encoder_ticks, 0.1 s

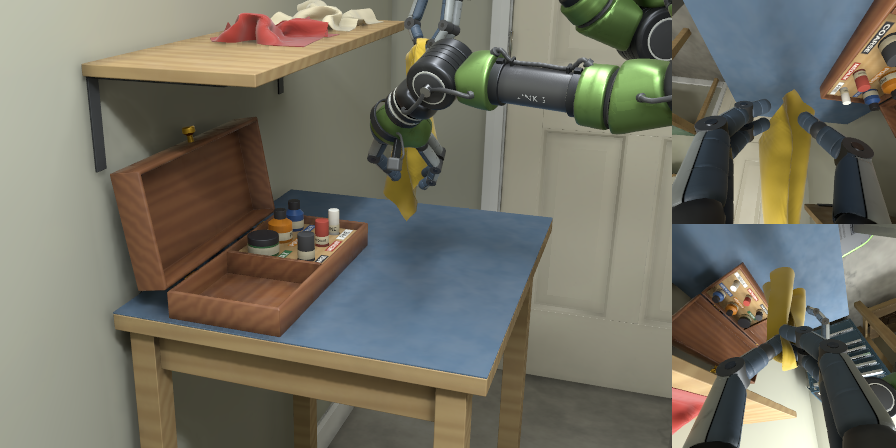R joints -26 -13 144 -20 -92 -131, 385 -86 372, 13 28 -95, -91 42 0, 0, tips 0 -5 145, 12 3 147, -12 4 147. L joints -16 -22 114 22 -44 -160, 382 23 193, 0 -59 -81, 100 0 0, 30, tips 0 24 145, 12 -23 147, -12 -23 147. Torso joints 839. Base. Camera 92 1270 559, 30 -90 -33, -95 -31 0
1755,1901,3690,1818,999,559,0,0,-5,145,12,3,147,-12,4,147,1866,1801,3344,2296,1546,233,30,0,24,145,12,-23,147,-12,-23,147,839,0,0,2048

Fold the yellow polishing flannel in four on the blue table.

1755,1901,3690,1818,999,559,0,0,12,137,12,-11,141,-12,-8,141,1829,1807,3333,2260,1564,281,29,0,24,146,12,-23,147,-12,-22,146,839,0,0,2048
